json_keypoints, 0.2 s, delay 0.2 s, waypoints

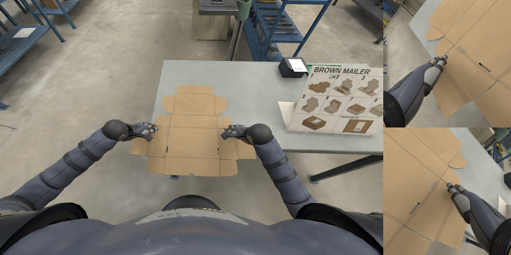R 405 -200 813, -21 0 -98, 98 -1 -21, 28, tips 56 104 74, 27 144 97, 4 149 106, -18 145 97, -40 123 85. L 415 218 813, -20 5 -98, -96 21 20, 28, tips 56 -104 74, 27 -144 96, 5 -149 106, -18 -145 97, -40 -123 85. Base. Head 0 59. Camera 114 0 1440, 52 0 -85, 0 -100 0
{"right": {"points": [429.3, -200.0, 930.5, 381.2, -199.9, 818.0, 427.9, -200.2, 808.1], "thumb": [55.5, 103.6, 74.5], "index": [26.6, 143.6, 96.6], "middle": [4.5, 149.1, 106.0], "ring": [-17.8, 144.8, 97.2], "little": [-40.0, 122.7, 85.5]}, "left": {"points": [439.2, 213.1, 930.2, 392.5, 223.4, 817.5, 438.1, 213.5, 807.8], "thumb": [55.8, -103.8, 74.0], "index": [26.7, -143.7, 96.5], "middle": [5.3, -149.1, 106.0], "ring": [-17.5, -145.2, 97.2], "little": [-40.0, -122.7, 85.4]}, "base": [0.0, 0.0, 0.000], "head": [0.001, 1.023]}

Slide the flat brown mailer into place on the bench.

{"right": {"points": [431.7, -196.4, 944.8, 379.0, -196.1, 834.2, 427.0, -196.3, 822.4], "thumb": [56.3, 103.9, 74.6], "middle": [4.8, 152.9, 103.2], "ring": [-17.9, 144.8, 97.2], "little": [-40.1, 122.6, 85.5]}, "left": {"points": [447.3, 213.9, 941.9, 398.8, 224.5, 830.2, 443.3, 214.9, 819.7], "thumb": [55.8, -103.7, 74.1], "middle": [3.2, -149.8, 105.8], "ring": [-17.4, -144.4, 97.7], "little": [-40.1, -122.5, 85.2]}, "base": [-0.7, 0.0, 0.000], "head": [0.000, 1.023]}
